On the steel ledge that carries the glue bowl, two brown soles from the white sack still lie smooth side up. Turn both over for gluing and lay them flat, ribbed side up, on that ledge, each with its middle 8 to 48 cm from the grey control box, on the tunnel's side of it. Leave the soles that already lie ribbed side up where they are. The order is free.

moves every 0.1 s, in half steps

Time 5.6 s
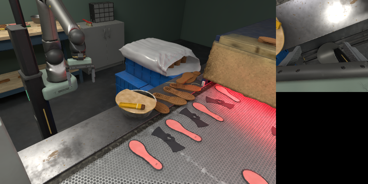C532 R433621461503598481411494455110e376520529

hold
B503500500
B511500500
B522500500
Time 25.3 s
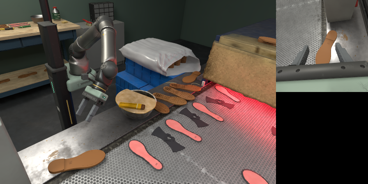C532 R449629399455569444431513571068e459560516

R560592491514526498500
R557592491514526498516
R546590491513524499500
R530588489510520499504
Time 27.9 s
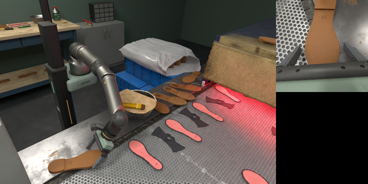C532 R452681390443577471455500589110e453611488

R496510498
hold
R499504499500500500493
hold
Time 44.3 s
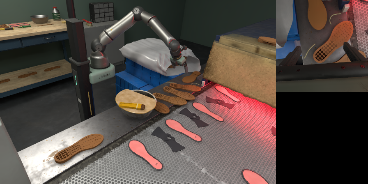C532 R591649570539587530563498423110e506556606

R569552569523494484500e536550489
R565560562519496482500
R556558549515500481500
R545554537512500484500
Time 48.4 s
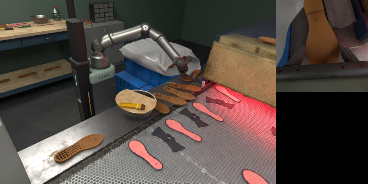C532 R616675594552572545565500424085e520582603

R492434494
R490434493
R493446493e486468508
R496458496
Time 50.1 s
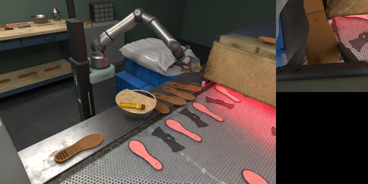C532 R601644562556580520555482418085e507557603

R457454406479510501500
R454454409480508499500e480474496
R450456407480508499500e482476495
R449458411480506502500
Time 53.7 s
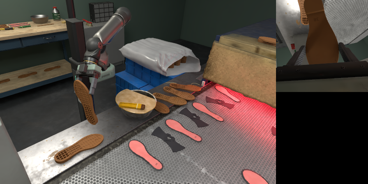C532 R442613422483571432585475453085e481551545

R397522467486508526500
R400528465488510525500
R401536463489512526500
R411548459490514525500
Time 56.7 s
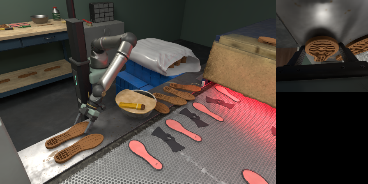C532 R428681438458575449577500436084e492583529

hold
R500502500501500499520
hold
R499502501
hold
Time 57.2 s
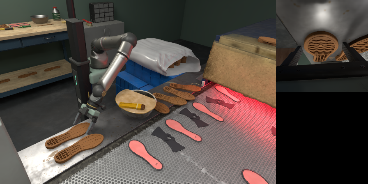C532 R428681438458576450577500436104e492583529

R499494501500500500500
R500480503
R503458503
R507442505e520484528
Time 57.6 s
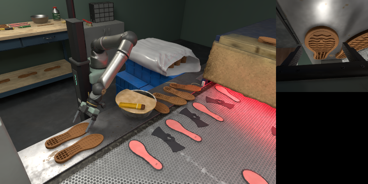C532 R428677439458576450577500436104e492580531

R505426506500500500503
R507416507
R505414506
R505426506
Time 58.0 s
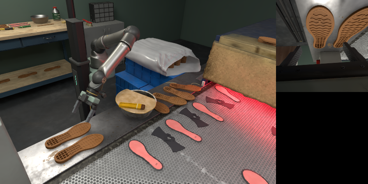C532 R430659440458576449577500436107e496574539

R504440504500500500503
R503458503
R503476500
R501490499
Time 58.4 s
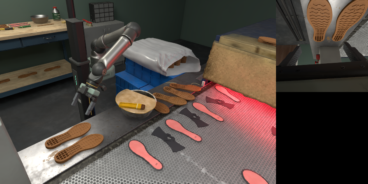C532 R431649441459576449577500436110e497570543

R500498500
hold
hold
hold
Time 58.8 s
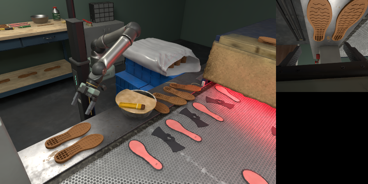C532 R431649441458576449577500436110e497570543

hold
hold
hold
hold
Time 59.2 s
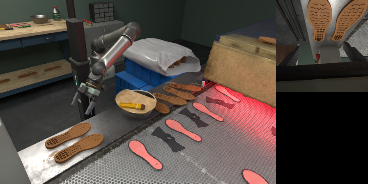C532 R431649441458576449577500436110e497570543

done
